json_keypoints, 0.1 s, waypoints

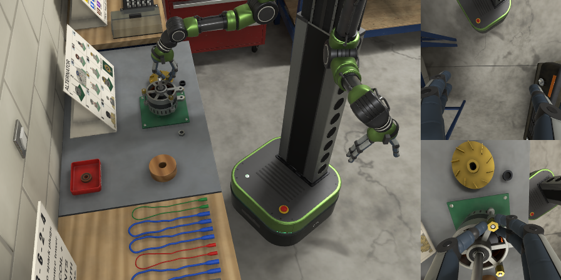R 408 -384 138, -4 3 -100, -84 54 5, 11, tips 0 -14 145, 12 15 147, -12 14 147. L 198 481 256, 0 0 -100, -81 59 0, 126, tips 0 75 145, 12 -74 147, -12 -74 147. Base. Camera 1175 893 1439, -40 -52 -76, -77 63 -3
{"right": {"points": [413.0, -387.3, 257.6, 421.2, -392.7, 137.0, 394.9, -375.8, 138.5], "thumb": [0.0, -14.2, 145.3], "index": [11.5, 14.5, 146.6], "middle": [-11.5, 14.0, 147.2]}, "left": {"points": [198.2, 480.9, 375.9, 139.3, 523.8, 255.7, 257.4, 437.7, 256.0], "thumb": [0.0, 75.2, 145.4], "index": [11.5, -74.1, 146.5], "middle": [-11.5, -74.1, 146.5]}, "base": [0.0, 0.0, 0.000]}

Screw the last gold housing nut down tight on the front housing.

{"right": {"points": [409.8, -390.0, 258.2, 411.5, -393.5, 137.8, 402.6, -375.6, 138.9], "thumb": [0.0, -10.6, 143.6], "index": [11.5, 11.3, 145.6], "middle": [-11.5, 9.6, 145.2]}, "left": {"points": [197.9, 481.3, 376.0, 138.9, 523.5, 255.7, 257.2, 437.7, 256.4]}, "base": [0.1, 0.0, 0.000]}
